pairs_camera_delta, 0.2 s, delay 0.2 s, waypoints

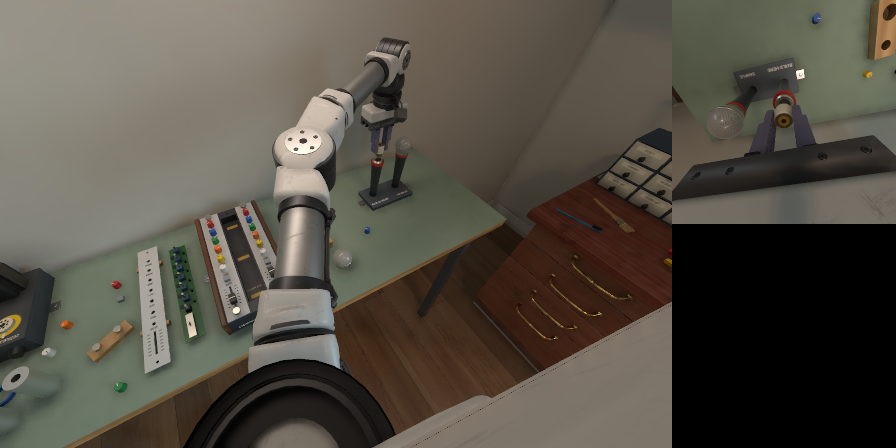R 123 -217 754, 0 66 75, -88 36 -31, 23. Camera 1418, 0 -66 -75

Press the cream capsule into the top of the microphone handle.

position x=-1 y=+7 z=+8 grip=-10
